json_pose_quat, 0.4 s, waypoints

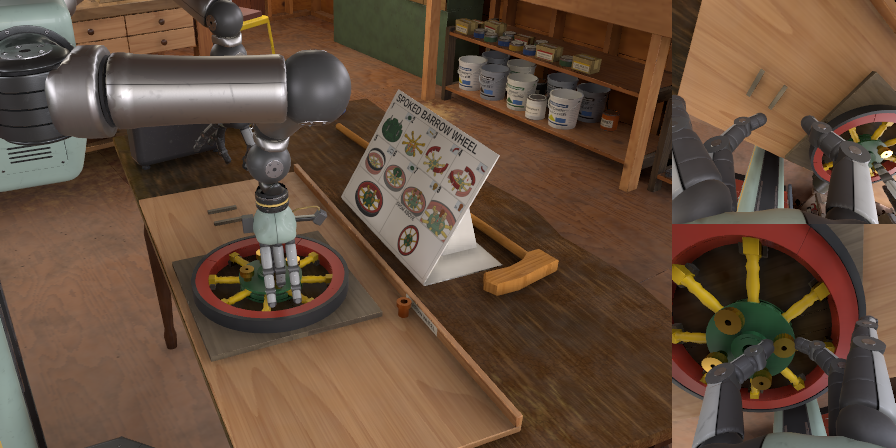R 426 -93 839, 3 -2 -100, -22 -98 1, 21, tips 0 -20 144, 23 86 142, 0 18 146, -23 91 138. L 453 258 925, 0 -1 -100, 50 -86 1, 40, tips 0 29 145, 23 -103 129, 0 -28 146, -23 -103 129. Base. Camera 84 -1168 1587, 34 80 -49, 92 -40 0
{"right": {"position": [0.426, -0.093, 0.839], "rotation": [0.008, 0.994, -0.109, 0.015], "gripper": 0.021, "thumb": [0.000, -0.020, 0.144], "index": [0.023, 0.086, 0.142], "middle": [0.000, 0.018, 0.146], "ring": [-0.023, 0.091, 0.138]}, "left": {"position": [0.453, 0.258, 0.925], "rotation": [0.004, 0.965, 0.261, -0.003], "gripper": 0.040, "thumb": [0.000, 0.029, 0.145], "index": [0.023, -0.103, 0.129], "middle": [0.000, -0.028, 0.146], "ring": [-0.023, -0.103, 0.129]}, "base": [0.000, 0.000, 0.000]}

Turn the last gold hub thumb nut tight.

{"right": {"position": [0.424, -0.092, 0.839], "rotation": [0.008, 0.998, -0.060, 0.011], "gripper": 0.004, "thumb": [0.000, -0.005, 0.139], "index": [0.023, 0.089, 0.139], "middle": [0.000, -0.007, 0.135], "ring": [-0.023, 0.085, 0.142]}, "left": {"rotation": [0.003, 0.965, 0.262, -0.003], "thumb": [0.000, 0.030, 0.145], "ring": [-0.023, -0.103, 0.128]}}
